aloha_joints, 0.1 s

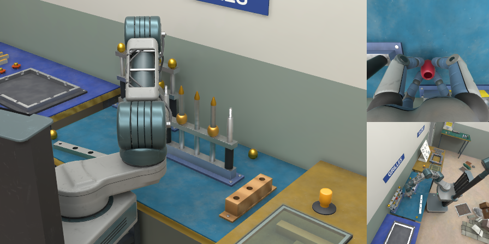R joints 37 -65 48 79 0 53 -2, 607 121 836, 0 0 -100, 86 51 0, 32, tips 0 -25 158, 25 0 158, 0 26 157, -26 0 158. Torso joints 583. Base. Camera -829 -721 1709, 80 40 -45, 45 -90 -1
[0.652, -1.139, 0.845, 1.373, -0.008, 0.925, -0.041, 0.20, 0.000, -0.025, 0.158, 0.025, 0.000, 0.158, 0.000, 0.026, 0.157, -0.026, 0.000, 0.158, 0.583, 0.000, 0.000, 0.000]

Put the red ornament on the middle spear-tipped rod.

[0.652, -1.139, 0.826, 1.377, -0.008, 0.940, -0.041, 0.10, 0.000, -0.013, 0.152, 0.009, 0.000, 0.149, 0.000, 0.007, 0.149, -0.007, 0.000, 0.149, 0.583, 0.000, 0.000, 0.000]
